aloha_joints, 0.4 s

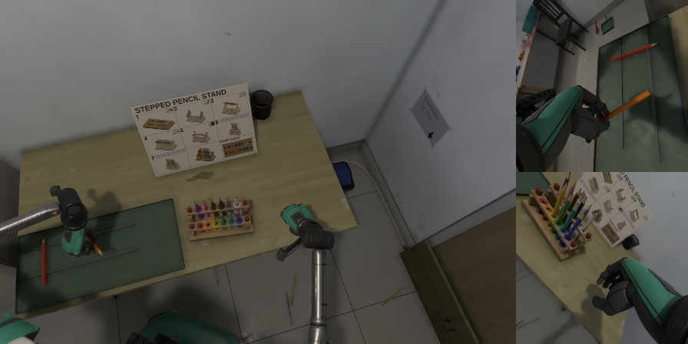R joints 48 36 -35 77 65 -66 -37, 607 -219 899, 10 -7 -99, 62 78 1, 24, tips 15 27 124, 21 66 125, 4 66 126, -13 67 122, -28 69 110. L joints 61 79 -75 112 -87 99 11, 321 351 883, 14 -23 -96, 93 -29 21, 5, tips 15 -36 124, 24 -57 125, 7 -57 126, -10 -43 56, -22 -42 51. Torso joints 295. Base. Camera 271 -228 1937, 41 16 -90, 37 -93 1
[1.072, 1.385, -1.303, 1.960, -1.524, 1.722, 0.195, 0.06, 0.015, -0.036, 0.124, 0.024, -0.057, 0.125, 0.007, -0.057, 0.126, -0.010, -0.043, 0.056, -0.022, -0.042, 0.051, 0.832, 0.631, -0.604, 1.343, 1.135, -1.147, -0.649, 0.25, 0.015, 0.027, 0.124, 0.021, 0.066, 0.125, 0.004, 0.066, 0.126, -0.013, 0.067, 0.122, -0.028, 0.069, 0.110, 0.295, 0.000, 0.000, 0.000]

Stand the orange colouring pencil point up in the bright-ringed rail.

[1.049, 1.406, -1.215, 1.960, -1.248, 1.393, 0.329, 0.00, 0.016, -0.045, 0.121, 0.023, -0.052, 0.125, 0.006, -0.052, 0.124, -0.010, -0.042, 0.057, -0.022, -0.042, 0.052, 0.832, 0.631, -0.604, 1.343, 1.135, -1.147, -0.649, 0.25, 0.016, 0.027, 0.124, 0.021, 0.066, 0.125, 0.004, 0.066, 0.126, -0.012, 0.066, 0.122, -0.028, 0.069, 0.110, 0.295, 0.000, 0.000, 0.000]
